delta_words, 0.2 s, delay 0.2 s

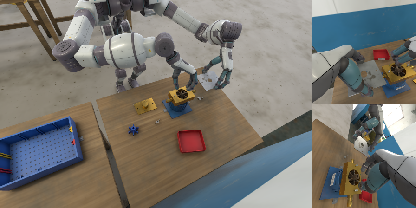R 204 618 489, 6 94 -34, 100 -6 1, 36, tips 21 30 153, 34 86 154, 9 86 154. L 371 614 560, -38 90 -19, -43 1 90, 107, tips 21 3 153, 34 -125 155, 9 -123 154. Base. Camera 823, 8 85 51, 100 -10 0

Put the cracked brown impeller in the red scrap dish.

R right 10 tipaway 0 close 1t500500500i500500500m500499500 L right 1 up 1 away 1 tipaway 0 close 15t502472502i500514503m499515500 B500500500
